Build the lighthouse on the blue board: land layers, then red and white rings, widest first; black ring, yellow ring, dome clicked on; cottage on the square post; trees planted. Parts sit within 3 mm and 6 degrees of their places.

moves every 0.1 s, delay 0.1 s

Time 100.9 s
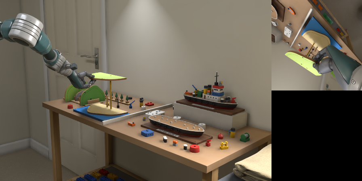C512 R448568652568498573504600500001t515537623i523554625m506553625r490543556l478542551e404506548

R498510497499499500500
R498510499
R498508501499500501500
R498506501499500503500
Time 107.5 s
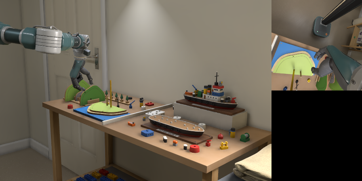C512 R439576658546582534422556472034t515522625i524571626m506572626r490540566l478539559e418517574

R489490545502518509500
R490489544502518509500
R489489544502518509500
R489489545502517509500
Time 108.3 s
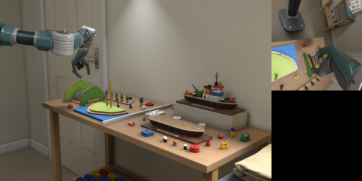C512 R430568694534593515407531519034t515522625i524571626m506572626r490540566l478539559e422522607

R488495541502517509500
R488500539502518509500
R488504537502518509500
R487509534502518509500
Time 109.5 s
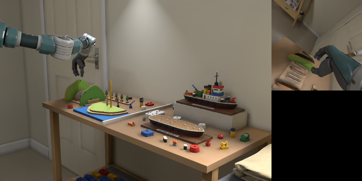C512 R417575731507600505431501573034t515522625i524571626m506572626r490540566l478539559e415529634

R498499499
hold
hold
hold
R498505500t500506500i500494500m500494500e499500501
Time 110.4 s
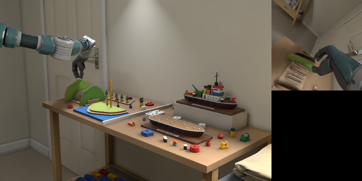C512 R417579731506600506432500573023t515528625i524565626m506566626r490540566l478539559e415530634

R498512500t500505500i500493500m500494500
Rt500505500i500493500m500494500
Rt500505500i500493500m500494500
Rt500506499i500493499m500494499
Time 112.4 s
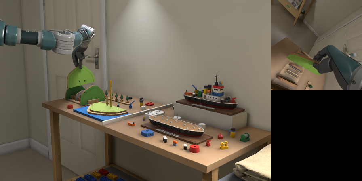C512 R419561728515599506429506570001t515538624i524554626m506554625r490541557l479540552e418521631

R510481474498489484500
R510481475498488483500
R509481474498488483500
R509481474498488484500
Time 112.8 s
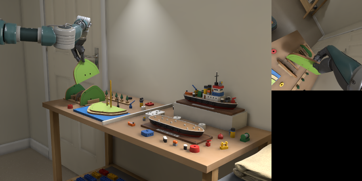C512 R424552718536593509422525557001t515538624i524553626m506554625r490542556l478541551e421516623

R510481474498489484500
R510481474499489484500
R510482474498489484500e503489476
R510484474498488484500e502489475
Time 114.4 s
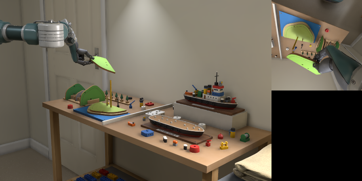C512 R444549675582531548460591509001t515538624i524554626m506554625r490542556l478541551e418512573

R506519473499489484500
R507519473499488483500
R507519472499488483500
R507518473498489484500
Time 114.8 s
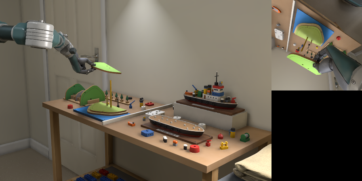C512 R447556665578513561481598503001t515538624i524554626m506554625r490543556l478542551e411511559

R506518476498490486500
R505517481499492488500
R502517488500495493500
R500515495500498497500
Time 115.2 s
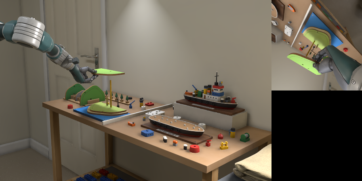C512 R450563656570499572502600500001t515538624i524554626m506554625r490543556l478542551e405508550

R498509500
hold
hold
hold
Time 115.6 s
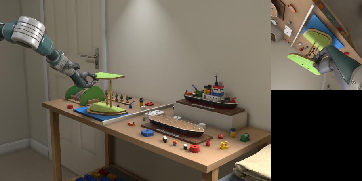C512 R451568655568497573504600500001t515538624i524554626m506554625r490543556l478542551e405509550

hold
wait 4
R499501499500500501500
R498503498499501503500
R498506498499501504500
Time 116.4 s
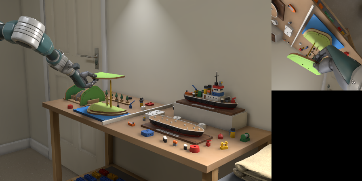C512 R451568655568497573503600500001t515538624i524554626m506554625r490543556l478542551e405509550

R498507499500501503500
R498508499
R498508500499500501500
R498507500499500502500
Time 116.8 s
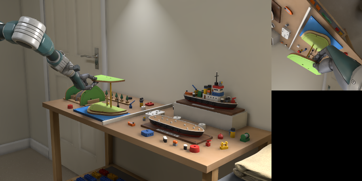C512 R451571654569501572499600499001t515538624i524554626m506554625r490543556l478542551e406509551

R499505500499500502500
R499502500499500501500
hold
hold
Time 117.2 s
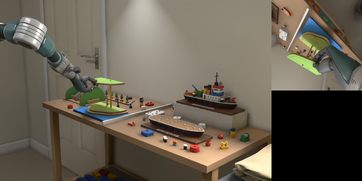C512 R451574654569504572496600498001t515538624i524554626m506554625r490543556l478542551e406509552

hold
R499499500498500502500t503528487i496484493m499487493
R499499500496501504500t499500500i500499500m500499500
R500500500492501508500t500499500i500501500m500501500
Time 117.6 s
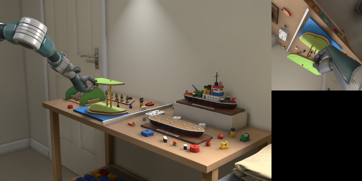C512 R451574654569506572495600496002t515538624i523554626m506554625r490543556l478542551e406509552

R500502500489500511500t500499500i501501500m500502500
R500504501488500512500t501500499i500502499m500502499
R500507502488500513500t501499499i500503499m500502499
R500509502487500513500t501493500i500509500m500508500r500499504l501498502
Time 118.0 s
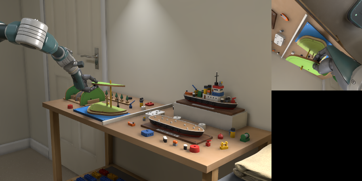C512 R451576654567525569482597482007t515535624i524556626m506557626r490543556l478542551e408510554

R500509502487500513500t500488500i500513500m500515499l500499503
R501511503487500513500t500489501i500512500m500515500r500498507l501498506
R502512504487501513500m500508500l500499504
R503512504488501512500m500501500r500500503
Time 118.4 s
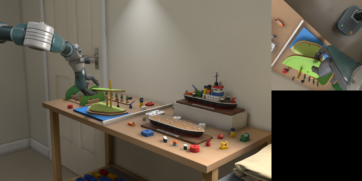C512 R451581655560550563465587465030t515525624i524568625m506571625r490541560l478540554e412513561

R502511504489500510500r500500502l500500502e512504524
R501508502492500508500m500498500r500500502
R500504502495500505500
R499502500r500500502l501500501
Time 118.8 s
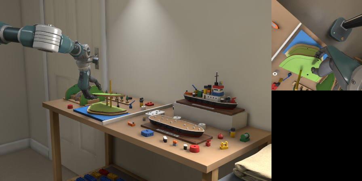C512 R452586656551567553453574452035t515522625i524571625m506573625r490541564l478540558e417515570

Rm501499500
hold
Rm501498500l500500501
Rm500498500
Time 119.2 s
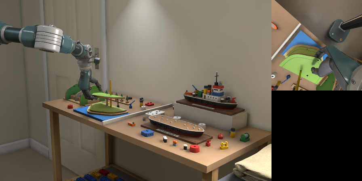C512 R452587656550569552451572451035t515522625i524572625m507572625r490541566l479539559e417515571

hold
hold
Ri500498500
Rm499500500
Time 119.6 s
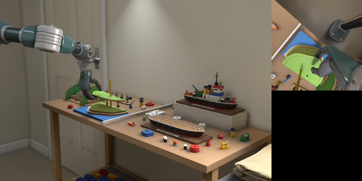C512 R452587656550569552451572451035t515522625i524573626m507571625r490541566l479539560e417515571

R499500500i500497500
R499503500m500501500
R499507500i500497499
R499510499
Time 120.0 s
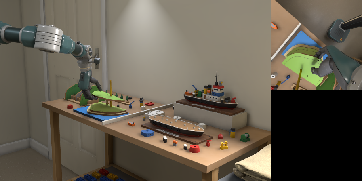C512 R452588656550569552451572451034t515522625i524571626m506571626r490541566l479539560e417516571

R498514499499500501500
R498518500498500501500i500501500
R498519500498500501500
R499515500499500501500
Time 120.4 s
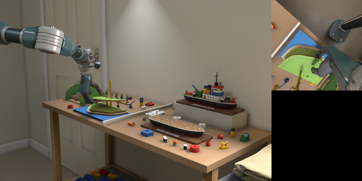C512 R453594656549570551450571450034t515522625i524570625m506572626r490541566l479539560e418517573

R499508500499500501500
R499503499
hold
hold
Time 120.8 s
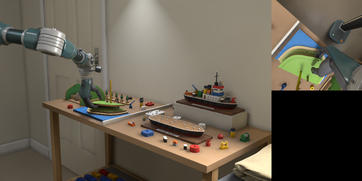C512 R453598656548572550449569449035t515522625i524571625m506572626r490541566l479539560e418519575

Ri500500501
hold
Rm500498499
Ri499498499
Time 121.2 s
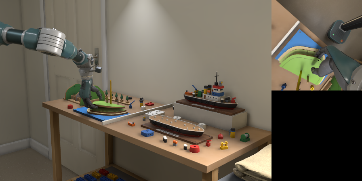C512 R453599656548572550449569449036t515522625i524573626m507573626r490541566l479539560e418519575

Ri499498499
R498499500
R497500500i500498499
R495501498m499498499
R494501497i500498500
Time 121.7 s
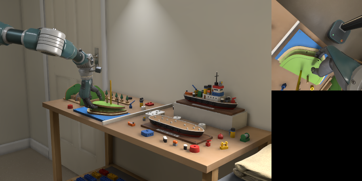C512 R453599656548572550449570449035t515522625i523572625m507572625r490541566l479539560e418519575

R492500495m500498500
R491499494
R489498493i500501500
R487495493500501501500m500501500
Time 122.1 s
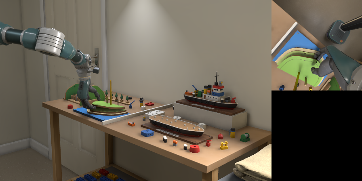C512 R450599654548572550449570449034t515522625i523570625m506570625r490541566l479539560e418518573

R486484498500504503500
R488467506501510505500
R490455515501514507500
R489453520501516509500
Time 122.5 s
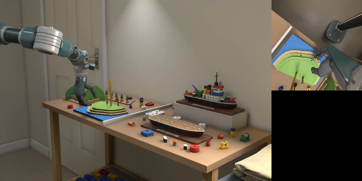C512 R445593653549573547444568453035t515522625i523571625m506571625r490541566l479539560e417517571

R489461524500517510500
R491472527500518510500
R492483531501518509500e509499528
R492490532501517509500e508499529
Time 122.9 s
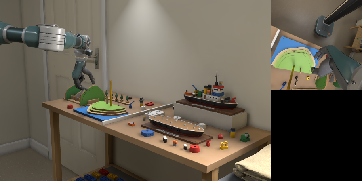C512 R441577662548580536425559469035t515522625i523571625m506571625r490541566l479539560e420515578

R492494533501517509500
R492495533501517509500
R492494533501517509500
R492494532501517509500
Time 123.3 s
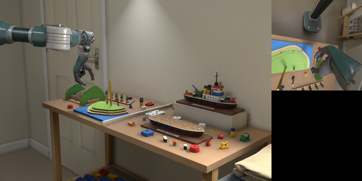C512 R438574675544586525413548490035t515522625i523571625m506571625r490541566l479539560e422516591

R493495530501517509500
R495497527501517509500
R496499523501517509500
R497502520501517509500
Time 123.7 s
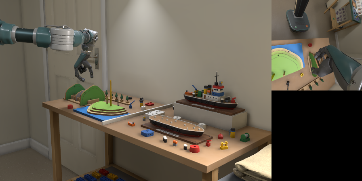C512 R435572688537592515407535512035t515522625i523571625m506571625r490541566l479539560e423517603

R499504517501518509500
R501506514501517509500
R502507511501517509500e499504508
R502508509501517509500
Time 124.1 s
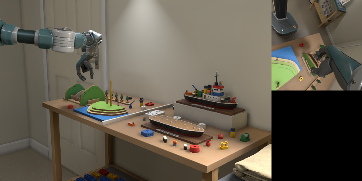C512 R435574695526596508409522536035t515522625i523571625m506571625r490541566l479539560e423520609

R502508509501518509500
R502509509501517509500
R502508508501516509500
R502508507501516509500
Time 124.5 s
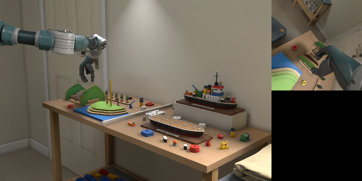C512 R436578699514599503419510557035t515522625i523571625m506571625r490541566l479539560e422522611

R502506506501513507500
R501504504501509504500
R499502502500505502500
R499501500500502501500
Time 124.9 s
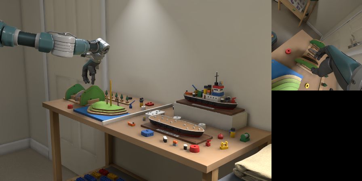C512 R437581702504600502430501572035t515522625i523571625m506571625r490541566l479539560e422525612

R499499500
R498499500
hold
hold
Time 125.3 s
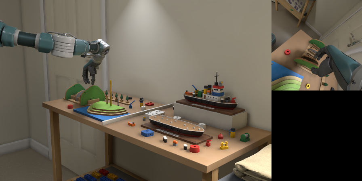C512 R437581702503600502431500573035t515522625i523571625m506571625r490541566l479539560e421525612

hold
R498505500t500506500i500495500m500495500
R497511501
R497518501t500506500i500495500m500495500
R497520501t500505500i500495500m500495500e497507503
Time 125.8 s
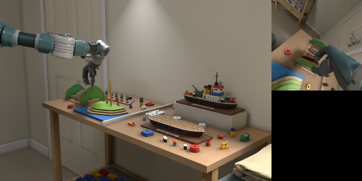C512 R437583702503600502431500573027t515526625i523568625m506568625r490541566l479539560e421526612

R498518500t500505500i500495500m500495500e498506504
R499512500t500505500i500495500m500495500e498503503
Rt500505500i500495500m500495500e498504502
R498501500t500505500i500495500m500495500
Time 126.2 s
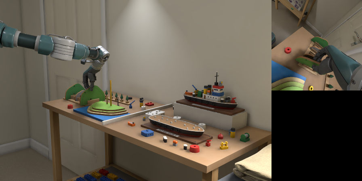C512 R436591702503600502431500573015t515532625i523562625m506562625r490541566l479539560e421529613

Rt500505500i500495500m500495500
Rt500506500i500495500m500495500
Rt500501500i500494500m500499500
Rt501512496i499495498m500495498r500500499l500500499
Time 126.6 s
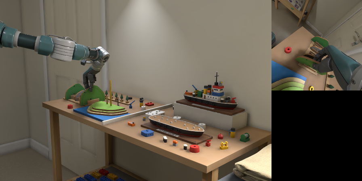C512 R436591702503600502431500573006t515536625i524557626m506557626r490541566l479539560e420529613

Rt504533484i497486493m499486492r500500497l500500498
Rt507548468i495478487m498478485l501500497
Rt508550464i494474485m498475483r500500497
Ri494473485r500500497l501501498
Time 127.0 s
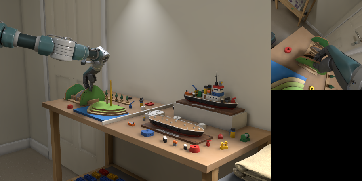C512 R436591703503600502431500573002t516539624i524556625m507556625r490541564l479539558e420529613

R499497499t508548465m498474483r500500497l500500498
R499489499r500500497l500500498
R499478499r500500497l500500498
R499463494501499497500
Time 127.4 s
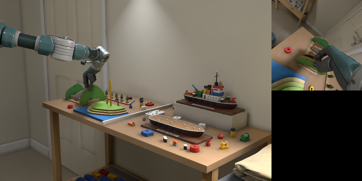C512 R436590702502600502431500573001t515540624i523556625m506556625r490541561l479540555e421529613

R500453486500496494500r500501497l500501498e505477481
R501454475500493489500e506475475
R501462467499490486500e503478468
R501468462499489484500r499501499l500501498
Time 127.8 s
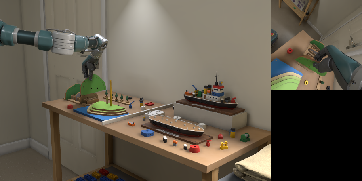C512 R437573697511599503428506569001t515540624i523556625m506556625r490541557l479541553e423520605

R502469462499488484500
R502469462499488484500
R502469463499488484500
R502472464499488484500
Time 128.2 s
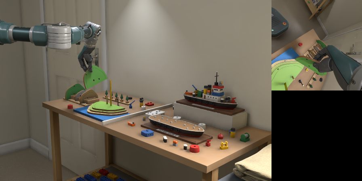C512 R440560681533594506421524556001t515540624i523556625m506556625r490542556l478542551e422514590

R503475466499489484500
R503480470499489484500
R503485474499488484500
R504490479498488484500
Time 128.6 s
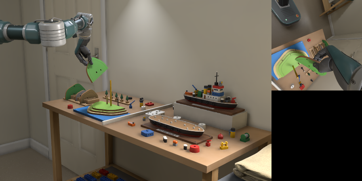C512 R443550667553584513421543543001t515540624i523556625m506556625r490542556l478542551e419510576

R505495483499489484500
R505502489499489483500
R505507492499488483500
R505510494499488484500
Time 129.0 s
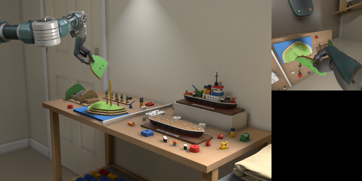C512 R446548660569569522428562530001t515540624i523556625m506556625r490542556l478542551e416509568

R505511494499488484500
R506511495499489483500
R506511495500489483500
R506511495500488484500
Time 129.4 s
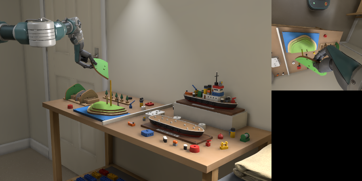C512 R449551659578552534440578518001t515540624i523556625m506556625r490542556l478542551e413510562

R506511494499488484500
R506511495499488483500
R507512495499488483500
R507512495500488484500
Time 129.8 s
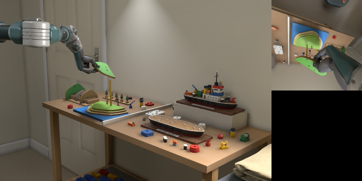C512 R453556657582533548458590509001t515540624i523556625m506556625r490542556l478542551e410510556

R507511495500488484500
R507511495499489483500
R507511495499489484500
R507511495499490486500
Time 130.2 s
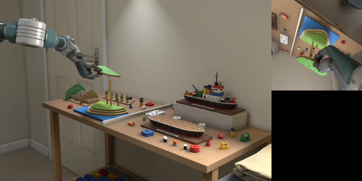C512 R457560656578514561480598504001t515540624i523556625m506556625r490542556l478542551e407509552

R505512496500491488500t508547466i494472484r500501499
R502514498500495492500
R499514499500498497500
R498508500
